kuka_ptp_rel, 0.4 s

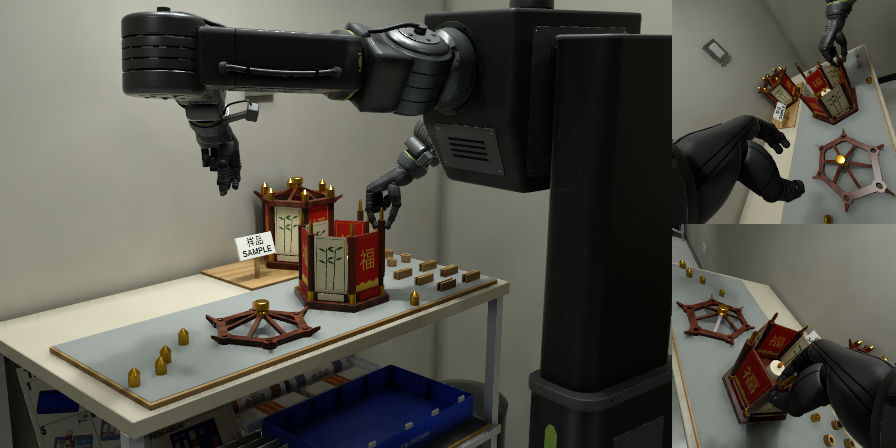R joints 84 46 -109 116 51 -37 52, 464 -67 172, -8 12 -99, 78 63 1, 4, tips 13 26 104, 13 50 105, 6 37 56, -8 35 50, -17 32 47. L joints 117 81 -123 122 91 -45 -2, 450 275 285, 0 0 -100, -76 65 0, 43, tips 12 -11 104, 20 -67 105, 6 -67 105, -8 -34 55, -18 -33 50. Torso joints 822. Base. Camera -704 883 507, 79 -57 -22, -58 -81 0

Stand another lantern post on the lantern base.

R: PTP_REL {A1 -1.24, A2 -0.72, A3 -0.95, A4 -1.20, A5 -2.31, A6 1.22, A7 1.27}
R: GRIP(0.0)
L: PTP_REL {A1 -0.06, A2 -0.01, A3 -0.04, A4 -0.01, A5 -0.05, A6 0.09, A7 -0.01}
L: GRIP(43.2)
